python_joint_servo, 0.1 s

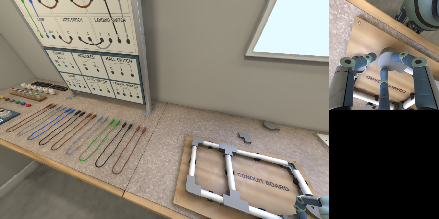R joints 47 -27 136 7 60 -129, 165 -163 57, -2 -7 -100, 18 98 -7, 37, tips 0 -27 146, 23 13 146, -23 13 145. Torso joints 79. Base. Camera 87 224 483, 75 12 -65, 16 -99 0
arm.servo_j([0.815, -0.480, 2.378, 0.120, 1.050, -2.249])
arm.gripper.move(0.037)
arm.move_thumb(0.000, -0.027, 0.146)
arm.move_index(0.023, 0.013, 0.146)
arm.move_middle(-0.023, 0.013, 0.145)
torso.move(0.079)
base.move(0.000, 0.000, 0.000)

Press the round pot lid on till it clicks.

arm.servo_j([0.803, -0.463, 2.405, 0.118, 1.003, -2.240])
arm.gripper.move(0.040)
arm.move_thumb(0.000, -0.027, 0.147)
arm.move_index(0.025, 0.014, 0.146)
arm.move_middle(-0.024, 0.013, 0.146)
